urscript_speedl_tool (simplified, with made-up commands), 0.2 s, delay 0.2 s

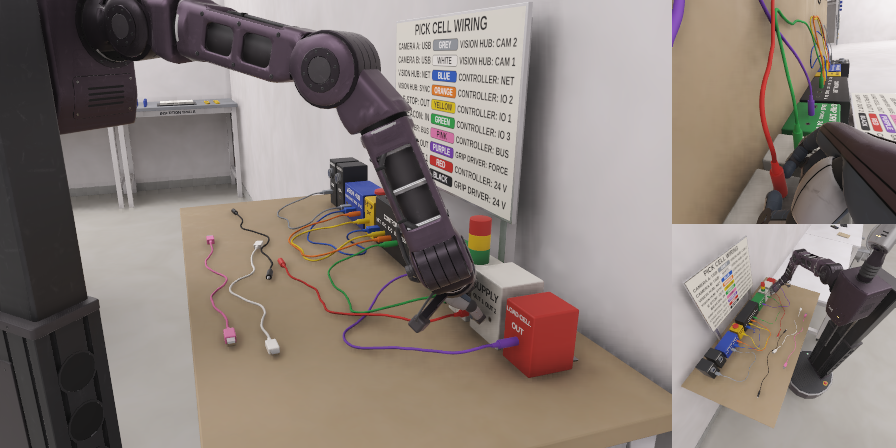R 198 379 753, 66 72 22, -32 0 95, 10, tips 17 22 91, 15 51 92, 6 38 53, -9 36 47, -18 35 42. Base. Camera 417, -1 30 95, 100 2 0

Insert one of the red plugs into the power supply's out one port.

speedl(in_tool([0.016, -0.003, -0.009, 0.03, 0.19, 0.03]), a=5)
rq_move(228)
set_thumb([-0.006, 0.003, 0.001])
set_index([0.000, 0.000, 0.000])
set_middle([0.000, 0.000, 0.015])
set_ring([0.000, -0.001, 0.017])
set_little([0.000, -0.001, 0.007])
set_base([0.000, 0.000, 0.00])
